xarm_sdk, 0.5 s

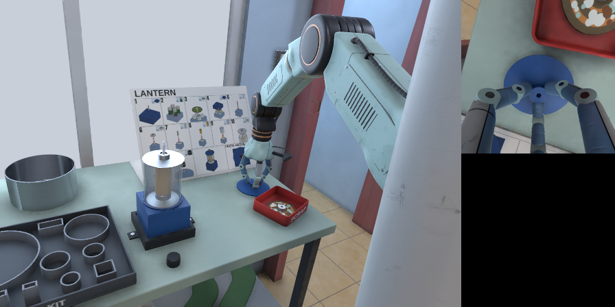R 598 -152 24, 0 1 -100, -5 100 1, 22, tips 0 -19 146, 17 10 146, -16 10 147. Camera -107 358 503, 79 -46 -41, -46 -88 10
arm.set_servo_cartesian([598.2, -151.9, 23.5, 179.7, -0.2, -177.1])
arm.set_gripper_position(132)
arm.move_thumb(0.0, -18.6, 146.2)
arm.move_index(16.9, 9.6, 146.3)
arm.move_middle(-16.4, 9.7, 146.6)

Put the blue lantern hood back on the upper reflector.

arm.set_servo_cartesian([591.0, -124.8, 95.5, 179.7, -0.2, -177.1])
arm.set_gripper_position(42)
arm.move_thumb(0.0, -10.7, 143.0)
arm.move_index(7.4, 4.9, 142.2)
arm.move_middle(-5.6, 3.2, 141.5)
